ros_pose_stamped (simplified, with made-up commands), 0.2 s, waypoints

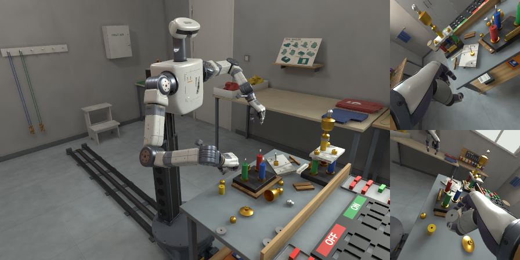R 454 -236 159, -14 36 -92, 48 84 25, 19, tips 16 22 124, 15 69 126, 6 44 64, -10 41 57, -21 40 52. L 400 300 202, 0 0 -100, -97 26 0, 25, tips 15 -19 124, 15 -75 125, 6 -43 74, -10 -40 66, -22 -40 59. Base. Camera 870 -1145 775, -50 78 -38, 85 53 -3
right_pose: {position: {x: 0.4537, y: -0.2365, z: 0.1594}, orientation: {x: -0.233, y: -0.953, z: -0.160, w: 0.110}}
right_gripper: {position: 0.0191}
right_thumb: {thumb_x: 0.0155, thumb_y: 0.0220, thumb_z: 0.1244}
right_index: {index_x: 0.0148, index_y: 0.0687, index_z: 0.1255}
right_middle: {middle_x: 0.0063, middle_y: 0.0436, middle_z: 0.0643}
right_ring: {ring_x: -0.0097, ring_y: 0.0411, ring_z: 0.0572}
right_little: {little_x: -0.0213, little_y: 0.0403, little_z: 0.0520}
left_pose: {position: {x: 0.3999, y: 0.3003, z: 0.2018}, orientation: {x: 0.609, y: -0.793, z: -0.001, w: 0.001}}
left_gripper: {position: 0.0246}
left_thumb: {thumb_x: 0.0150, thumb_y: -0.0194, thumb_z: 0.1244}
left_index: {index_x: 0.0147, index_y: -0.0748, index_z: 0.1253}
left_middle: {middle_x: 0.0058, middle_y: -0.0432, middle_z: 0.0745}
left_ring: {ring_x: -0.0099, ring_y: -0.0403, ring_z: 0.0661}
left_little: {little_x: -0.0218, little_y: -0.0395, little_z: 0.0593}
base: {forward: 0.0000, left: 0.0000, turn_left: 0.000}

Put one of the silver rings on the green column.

right_pose: {position: {x: 0.4671, y: -0.1856, z: 0.1750}, orientation: {x: -0.318, y: -0.901, z: -0.192, w: 0.224}}
right_gripper: {position: 0.0043}
right_thumb: {thumb_x: 0.0165, thumb_y: 0.0362, thumb_z: 0.1214}
right_index: {index_x: 0.0169, index_y: 0.0537, index_z: 0.1216}
right_middle: {middle_x: 0.0063, middle_y: 0.0444, middle_z: 0.0630}
right_ring: {ring_x: -0.0105, ring_y: 0.0418, ring_z: 0.0566}
right_little: {little_x: -0.0212, little_y: 0.0411, little_z: 0.0514}
left_pose: {position: {x: 0.3996, y: 0.3004, z: 0.2020}, orientation: {x: 0.609, y: -0.793, z: -0.001, w: 0.001}}
left_gripper: {position: 0.0249}
left_thumb: {thumb_x: 0.0149, thumb_y: -0.0195, thumb_z: 0.1244}
left_index: {index_x: 0.0145, index_y: -0.0746, index_z: 0.1252}
left_middle: {middle_x: 0.0057, middle_y: -0.0433, middle_z: 0.0747}
left_little: {little_x: -0.0216, little_y: -0.0395, little_z: 0.0594}
base: {forward: 0.0000, left: -0.0001, turn_left: 0.000}
